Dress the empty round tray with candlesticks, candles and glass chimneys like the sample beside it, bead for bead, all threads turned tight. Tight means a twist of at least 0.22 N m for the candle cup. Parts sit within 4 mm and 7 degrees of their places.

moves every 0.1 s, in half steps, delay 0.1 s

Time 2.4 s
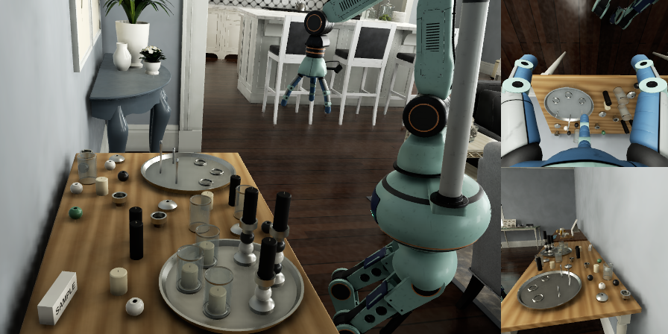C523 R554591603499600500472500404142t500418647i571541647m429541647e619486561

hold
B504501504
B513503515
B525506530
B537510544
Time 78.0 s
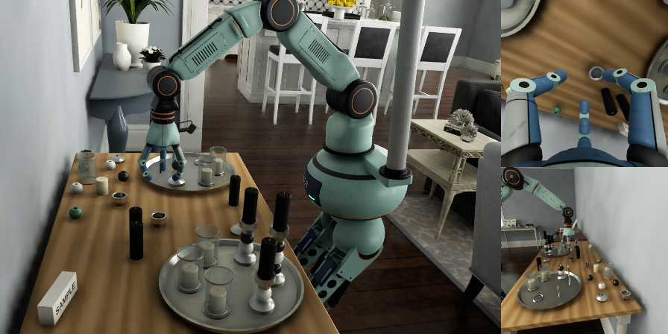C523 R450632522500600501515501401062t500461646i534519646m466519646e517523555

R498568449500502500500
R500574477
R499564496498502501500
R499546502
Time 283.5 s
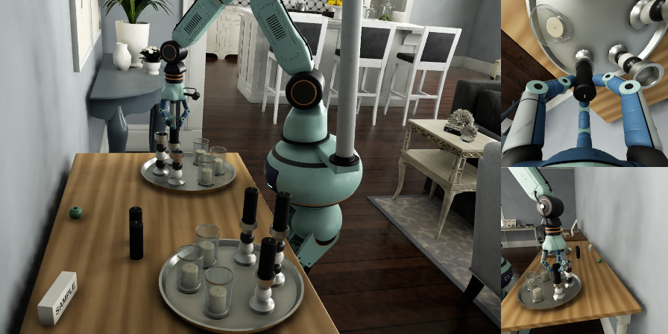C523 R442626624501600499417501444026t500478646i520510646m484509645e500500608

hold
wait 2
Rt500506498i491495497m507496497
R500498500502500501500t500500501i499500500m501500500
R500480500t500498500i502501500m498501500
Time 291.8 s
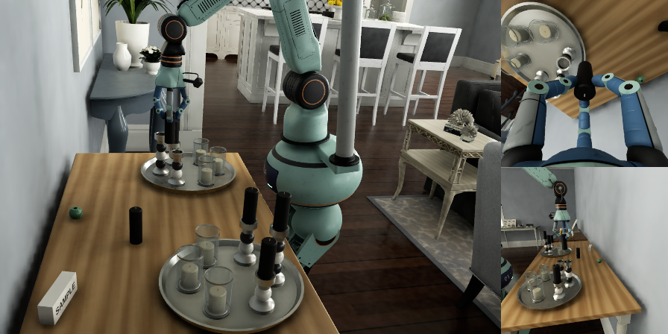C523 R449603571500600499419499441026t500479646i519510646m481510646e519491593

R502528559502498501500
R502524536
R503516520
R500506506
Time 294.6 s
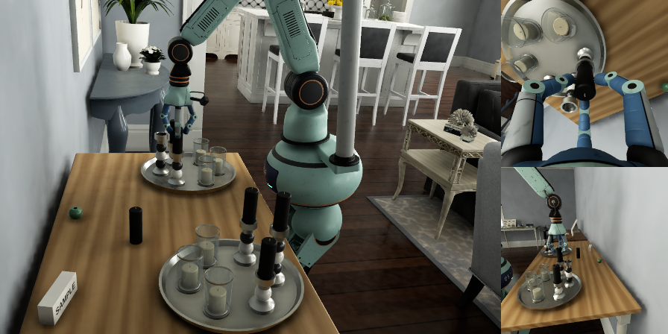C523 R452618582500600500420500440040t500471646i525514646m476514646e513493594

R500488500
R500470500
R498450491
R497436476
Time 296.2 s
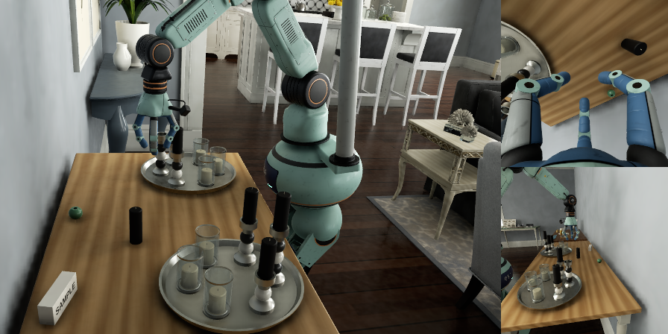C523 R444613523500600501421501438049t500467646i528516646m471516646e502507568

R486544404498498499500
R485548408
R488550419
R491550433
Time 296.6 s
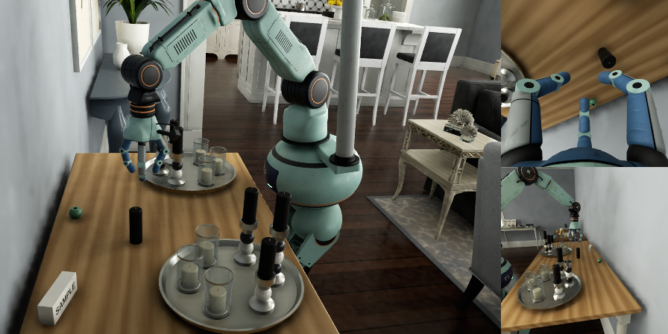C523 R442623503501600501422502438049t500467646i528516646m471516646e495521555

R493544452498498501500
R495534474
R498522487
hold
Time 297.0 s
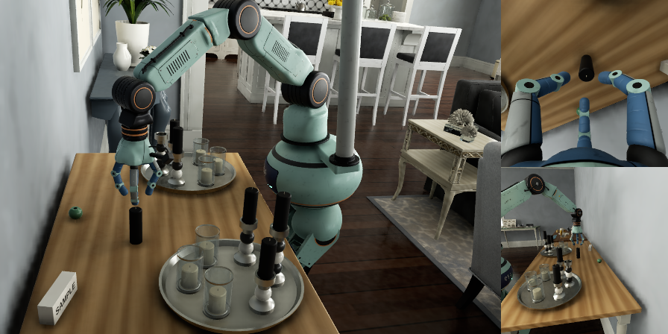C523 R440632494501600501422501437049t500467646i528516646m471516646e493528549

hold
hold
hold
hold
R499500502
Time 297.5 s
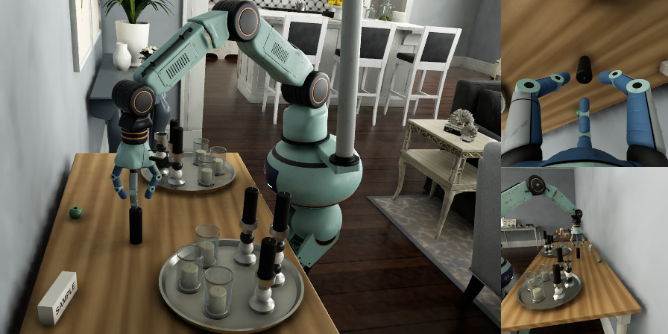C523 R440633493500600500422500437049t500467646i528516646m471516646e493528549

hold
hold
hold
R500512500
R500524500
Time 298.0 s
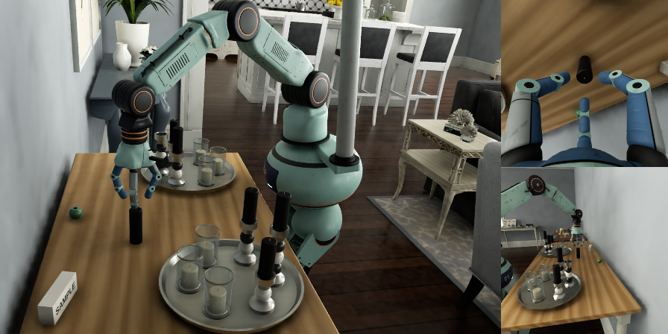C523 R440633494500600500422500437049t500467646i528516646m471516646e493528549

R498536499
R499542498
R500538500499498502500
R500528500t500505500i496498500m504498500
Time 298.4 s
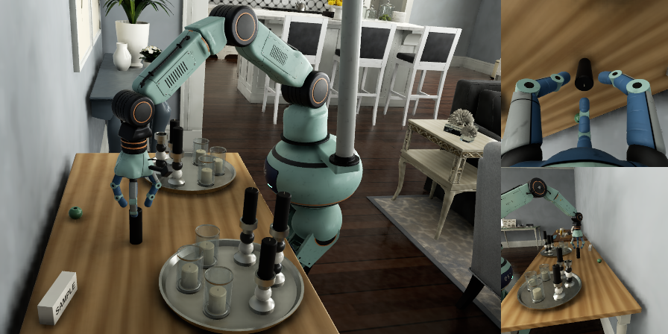C523 R440641493500600501422501437049t500467646i528516646m471516646e491532547

R502518501t500511500i490495500m510495500
R500510500t500511500m510495500
Rt500511500i490494500m510494500
Rt500510500i491494500m510494500
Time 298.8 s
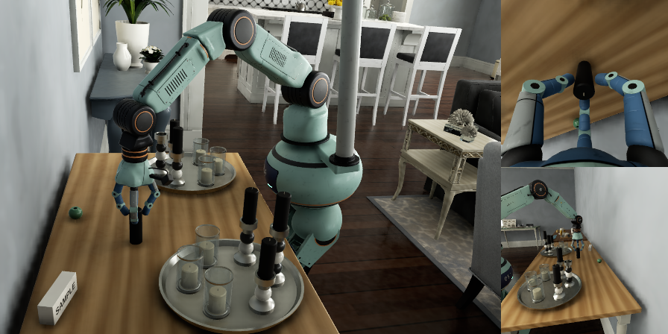C523 R440644493499600500423500436031t500477646i520512646m480512646e491534547

Rt500503499i496498498m504497498
Rt500507496i490494494m510494494
Rt500512493i484491490m516491490
Ri485491491m515491491
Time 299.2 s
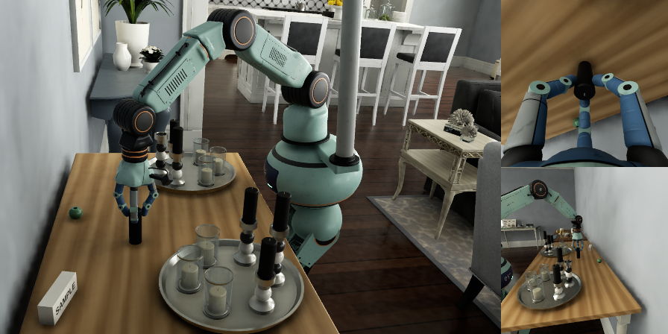C523 R440644493499600500423500436027t500479647i519511646m481511646e491534547

R500498500i486492492m514492492
R500488500t500511495i486492493
R499476502
R500458508
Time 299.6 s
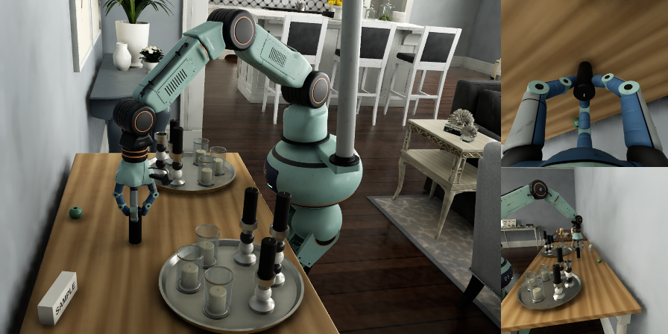C523 R440643494499600500423500436026t500479646i518511646m482511646e491532547

R498442520
R498432543
R496430563
R495434576
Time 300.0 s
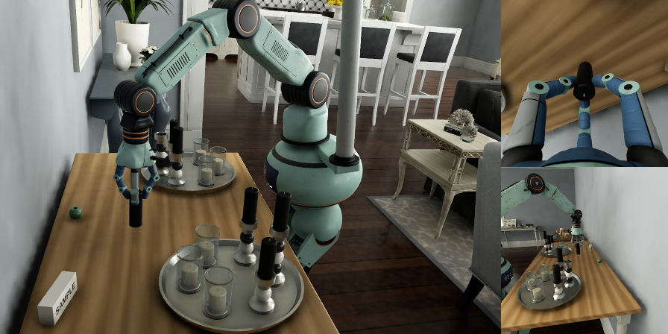C523 R440630500499600500423499436026t500479646i518511646m482511646e494521555

R494442584501498498500
R495450588
R493454594
R495460594
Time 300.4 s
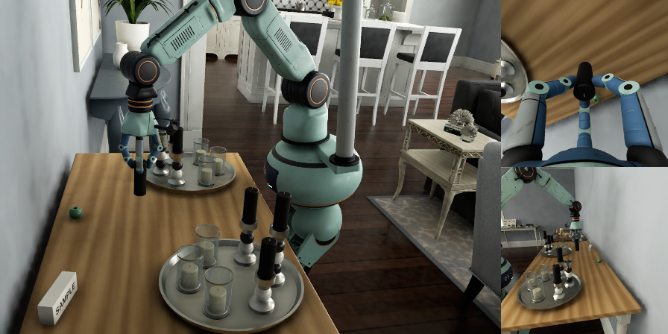C523 R438617519500600499423499436026t500479646i518511646m482511646e498509568

R495464596
R493468596
R492470598
R494474598502498501500
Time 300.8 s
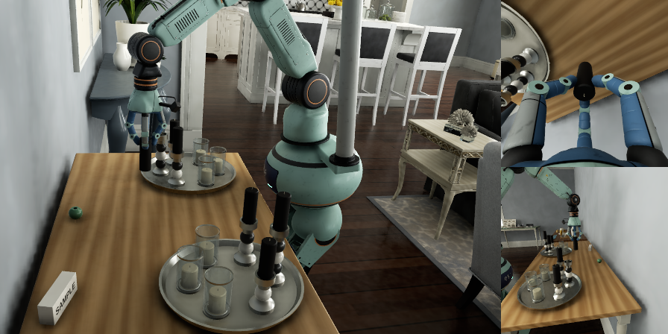C523 R437610540500600499423499436026t500479646i518511646m482511646e503502580

R494476600
R494478600
R494480598501500498500
R492480600
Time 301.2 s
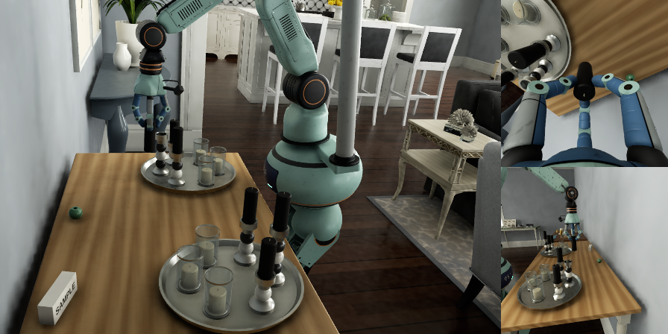C523 R435604562499600499424499435026t500479646i518511646m482511646e507497589

R493484602
R494486600502498501500
R494488598
R493494588
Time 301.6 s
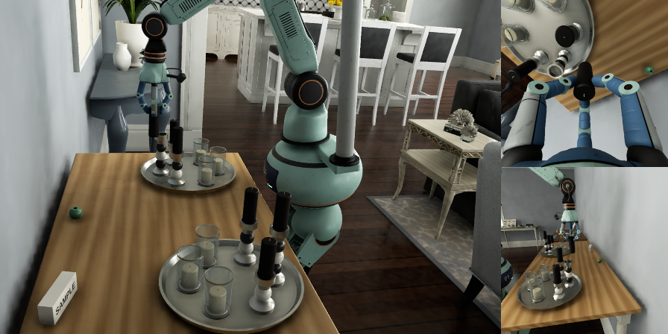C523 R434601585499600499425499434026t500479646i518511646m482511646e510495596

R494498571
R496504549
R499508533
R500506515
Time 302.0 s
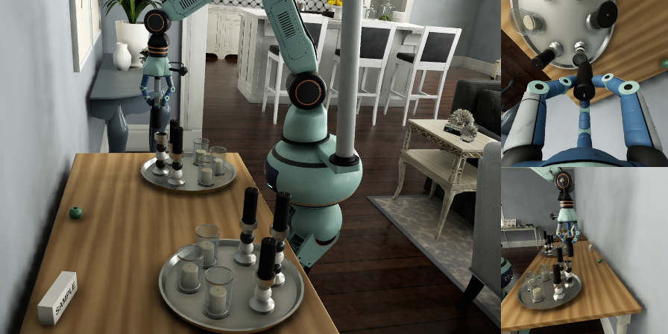C523 R433601599499600500425499434026t500479646i518511646m482511646e509495599

hold
R500498500
Rt500512494i487492493m513491493
R502500499
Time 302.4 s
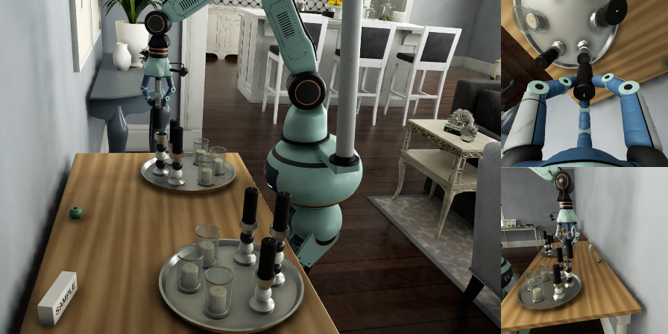C523 R433601600499600500425500434026t500479646i518511646m482511646e509495599

R515508498
R526514497
R518518497501500498500
R504520499
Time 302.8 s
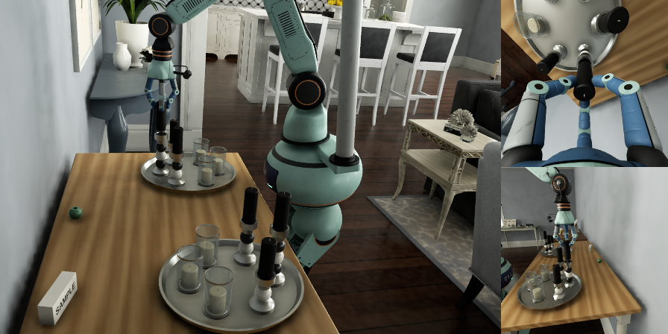C523 R436604600500600500425500434026t500479646i518511646m482511646e510494599

R498518501
R498516501
R500514500
R500516500
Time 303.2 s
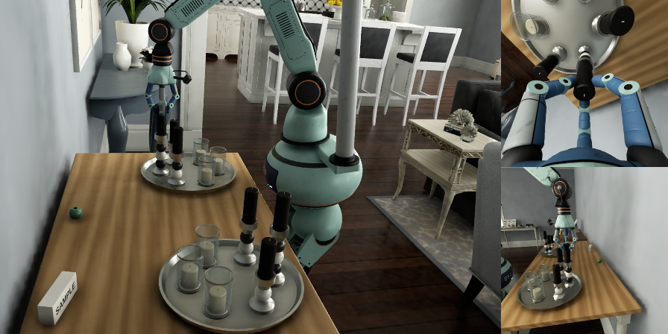C523 R436608600500600500425500434026t500479646i518511646m482511646e508496599

R500514500
R500510500
hold
hold
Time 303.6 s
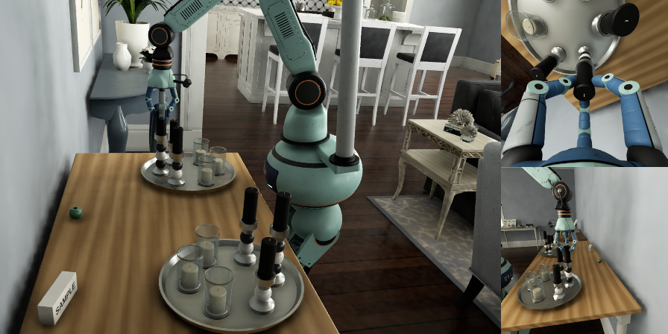C523 R436610600500600500425500434027t500479646i518511646m481511646e507496599

hold
Rt500506497i493496497m507496497
Rt500501500i499500500m501500500
Rt500498500i502501500m498501500
Rt500496500i504502500m497502500
R500502500t500494500i505503500m495503500
Rt500494500i505503500m495503500
hold
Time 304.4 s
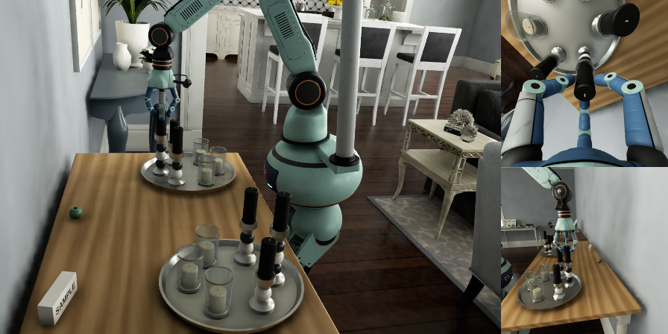C523 R436610600500600500425500434038t500473646i523514646m477514646e507496599

hold
R500488500i501500501
R500470500
R504450501m500500501
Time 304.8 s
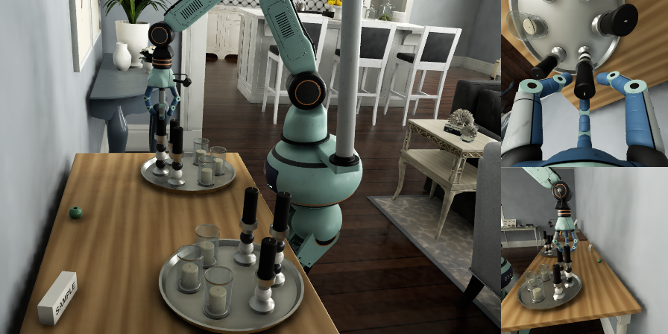C523 R436607600500600500425500434043t500471646i526515647m475515646e508495599

R506432500
R521422500t500495501i504503500m496502501
R541422502m496502500
R562430501
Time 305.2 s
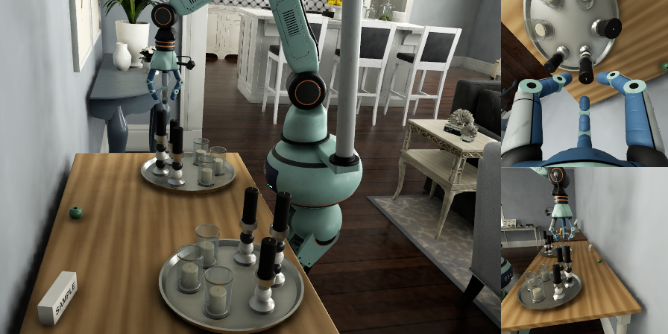C523 R441591600500600500425500434049t500467647i528516647m472516647e520490599

R581452501t500498500
R591472502
R596490501
R591504502
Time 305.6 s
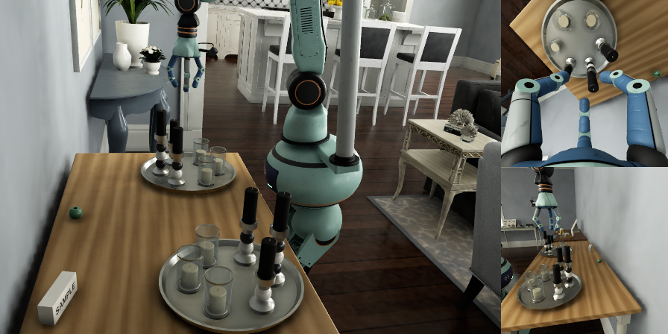C523 R460584600499600500425500434052t500465647i530518647m471517647e540485599

R579514502
R558518500
R535516500
R519512499
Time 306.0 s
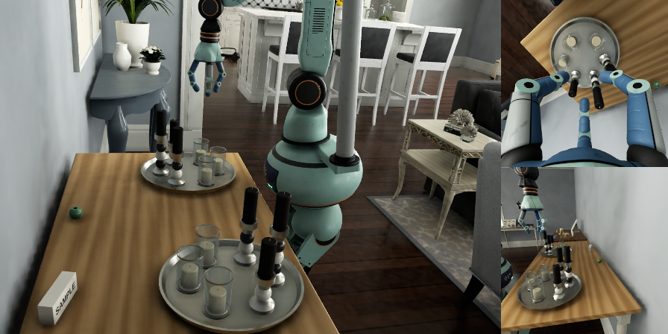C523 R473587601500600500425500434052t500465647i530518647m471517647e551485599

R506506500
R502502501
hold
hold
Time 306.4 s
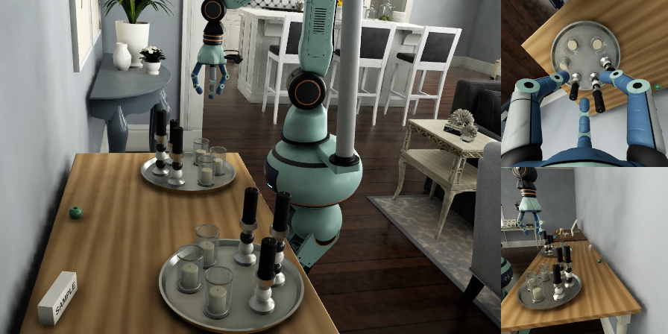C523 R474588601500600500425500434052t500465647i530518647m471517647e552485599

hold
hold
hold
hold
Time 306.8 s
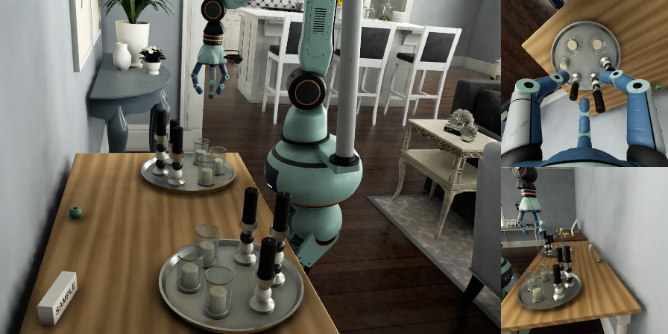C523 R474588601500600500425500434052t500465647i530518647m471517647e552485599

hold
hold
hold
hold
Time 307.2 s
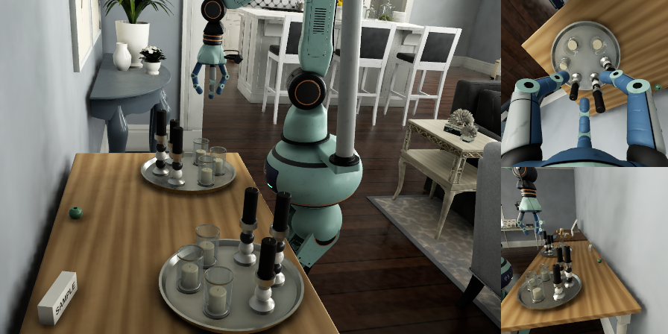C523 R474588601500600500425500434052t500465647i530518647m471517647e552485599

done
